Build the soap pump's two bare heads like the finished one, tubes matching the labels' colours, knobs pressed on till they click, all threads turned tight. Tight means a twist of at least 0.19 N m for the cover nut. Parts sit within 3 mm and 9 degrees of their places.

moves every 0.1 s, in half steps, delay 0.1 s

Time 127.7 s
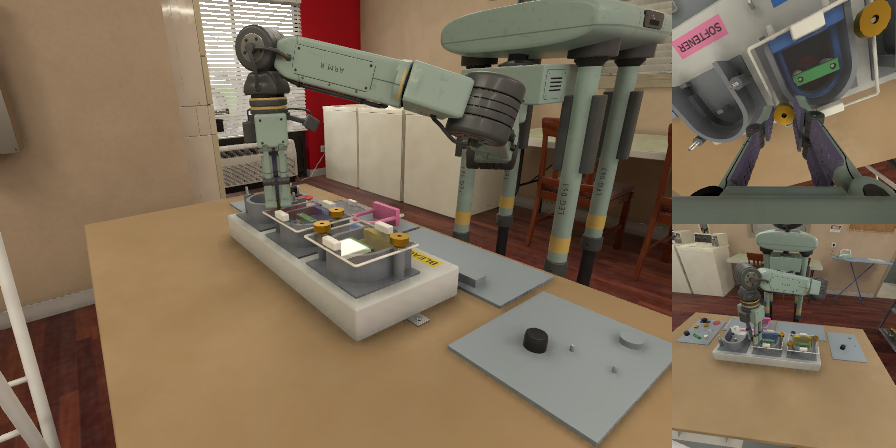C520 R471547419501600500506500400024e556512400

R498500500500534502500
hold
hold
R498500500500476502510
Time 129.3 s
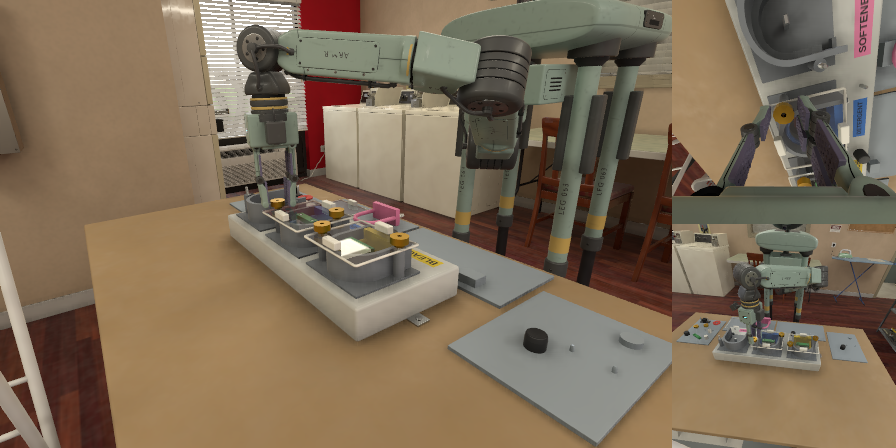C520 R471547419500600500579500561033e559501403

R500500500500388500500e500500500
R500498500498390500500e500500500
R500500500500388500500e500500500
R500502500500388500500e500504498
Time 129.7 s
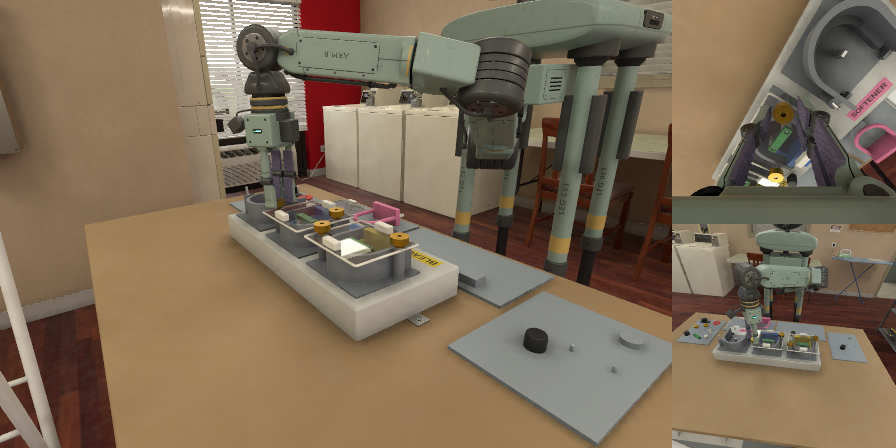C520 R471547419500600500519500598033e559501403

R500500500500388500500
R500500500500388500500e500500500
R500500498500390500500e500504498
R500500500500388500500e500500500
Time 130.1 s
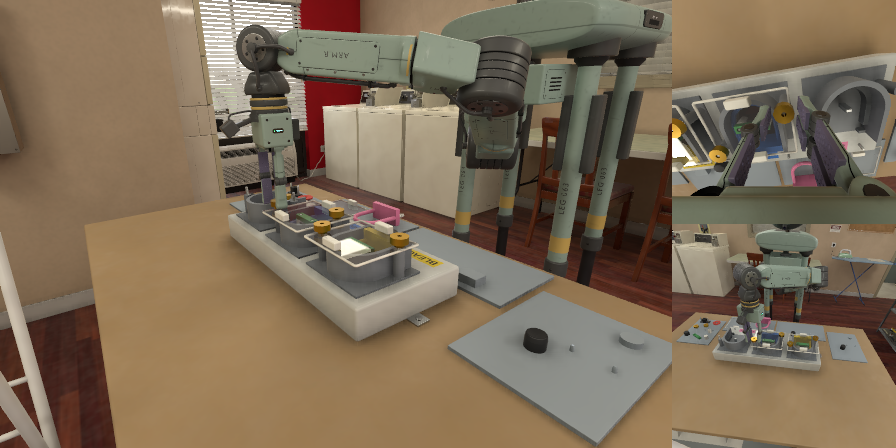C520 R471548419500600500439500579033e559501403

R500500500500390500500e498504500
R500500500500390500500
R500500500500388500500e500498500
R500498500500388500500e500502498
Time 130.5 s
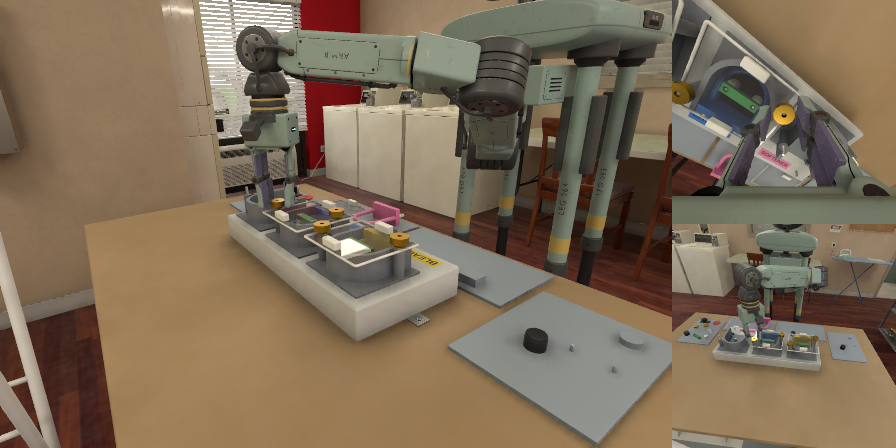C520 R471547419500600500400500509033e559500403

R500500500500388500500e500500500
R500502500500388500500e500502500
R500500500500394500500
R500500500500410500500e503488505
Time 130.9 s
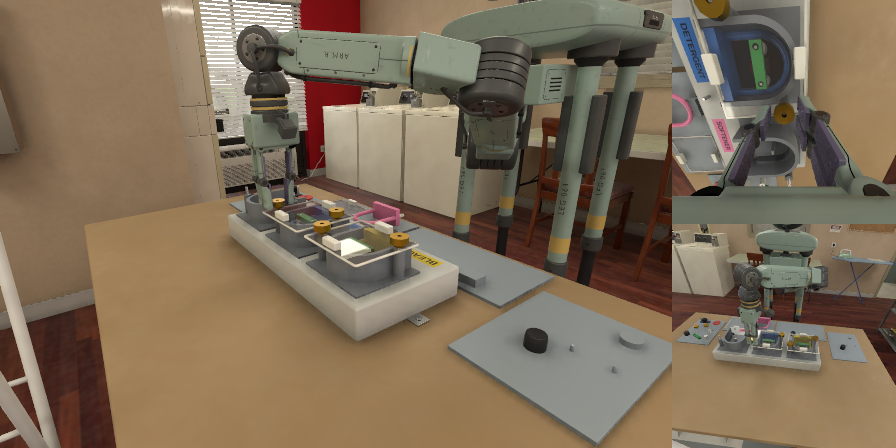C520 R471548419500600500432500427033e559500404

R500498500500440500484
R500500500500490500500
R500500500500536500500
R500500500500576500500
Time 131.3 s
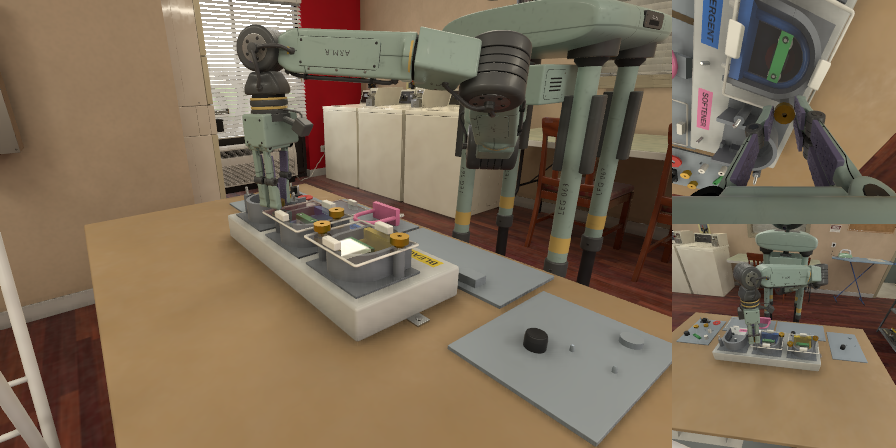C520 R471547419500600500430500429025e559499404

R500500500500600500500
R500500500500610500500
R500500500500612500490
R500500500500612500500
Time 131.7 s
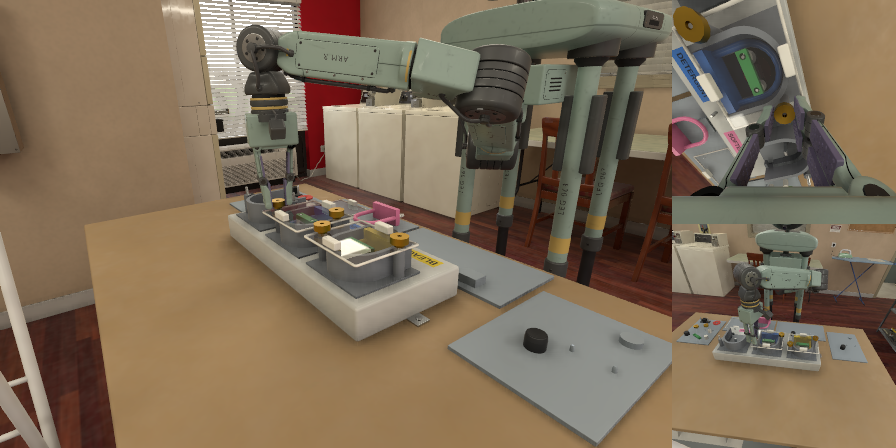C520 R471547419500600500400500492024e558504402

R500500500500612500500e490530491
R500500500500610500500
R500502500500610500500
R500502502500610500500
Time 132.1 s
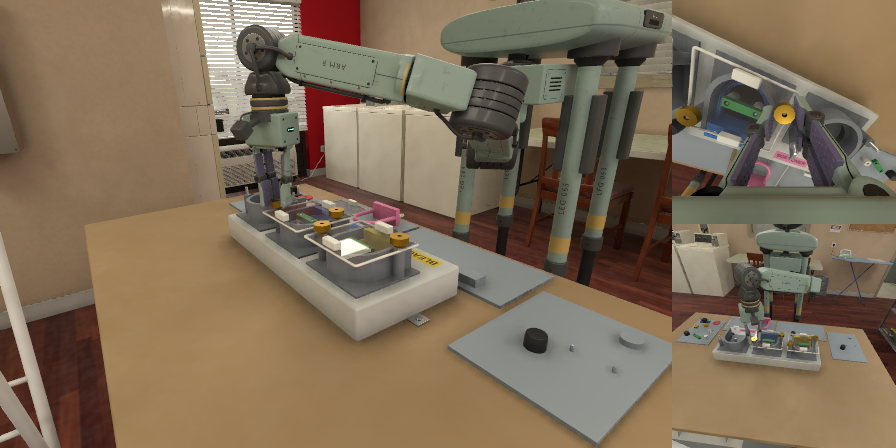C520 R471547419500600500427500568024e557510400

R500502502500610500500e500496502
R500502502500610498500
R500502500500612498500
R500502502500612500500e502494500
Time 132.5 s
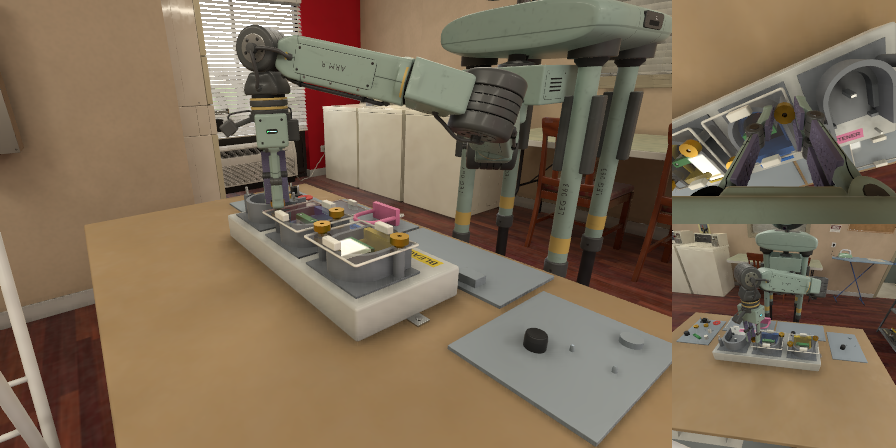C520 R471547419500600500502500600024e556511400

R501502502500608500500
R501502502500612500500
R501502502500612500500e500500500
R501502502500610500500e501490502
